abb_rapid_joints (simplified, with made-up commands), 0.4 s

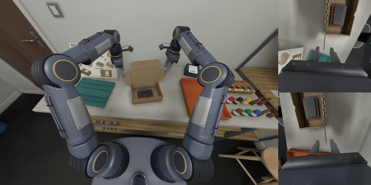R joints -2 48 19 41 -28 96 -86, 615 -177 222, -1 10 -99, 99 17 1, 36. L joints -13 36 2 63 -15 83 -64, 559 143 222, 2 -10 -99, -98 -18 0, 36. Torso joints 422. Base. Camera 48 3 649, 61 3 -79, 4 -100 0
T_ROB_R: MoveAbsJ [-2.3,48.4,18.7,40.8,-27.6,96.2,-86.4], v10, fine, tool0;
T_ROB_R: g_MoveTo 35.9;
T_ROB_L: MoveAbsJ [-12.6,35.8,2.1,63.5,-15.4,83.2,-63.5], v10, fine, tool0;
T_ROB_L: g_MoveTo 35.7;
Set_torso [422.5];
Set_base [0.0,0.0,0.0];

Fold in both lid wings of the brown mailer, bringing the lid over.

T_ROB_R: MoveAbsJ [-0.3,47.7,18.8,47.9,-27.2,89.3,-85.7], v100, fine, tool0;
T_ROB_L: MoveAbsJ [-11.9,36.2,1.9,68.8,-15.8,76.8,-62.8], v100, fine, tool0;
Set_base [0.0,0.1,0.0];
